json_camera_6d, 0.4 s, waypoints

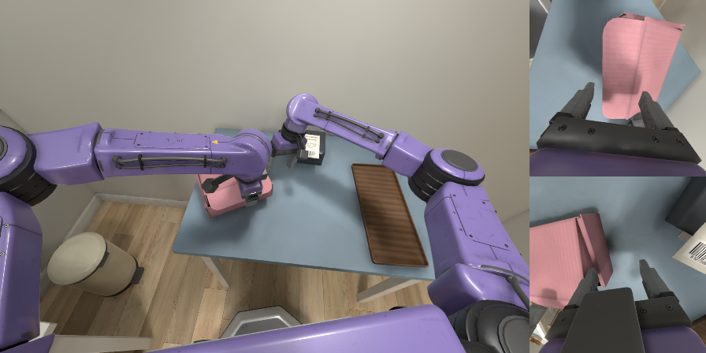R 47 -35 715, -24 66 71, 89 -15 44, 75. L -51 30 599, -10 34 94, -28 -91 30, 80. Base. Head -8 53. Camera 633, 0 -60 -80
{"right": {"position": [0.047, -0.035, 0.715], "rotation": [-0.398, -0.735, 0.549, 0.886, -0.153, 0.438], "gripper": 0.075}, "left": {"position": [-0.051, 0.030, 0.599], "rotation": [-0.955, 0.234, -0.184, -0.281, -0.911, 0.302], "gripper": 0.080}, "base": [0.000, 0.000, 0.000], "head": [-0.139, 0.926]}

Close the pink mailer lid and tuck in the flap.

{"right": {"position": [0.047, -0.023, 0.727], "rotation": [-0.397, -0.735, 0.549, 0.886, -0.152, 0.438], "gripper": 0.075}, "left": {"position": [-0.044, 0.029, 0.620], "rotation": [-0.925, 0.301, -0.230, -0.362, -0.881, 0.305], "gripper": 0.092}, "base": [0.000, 0.000, 0.000], "head": [-0.139, 0.926]}
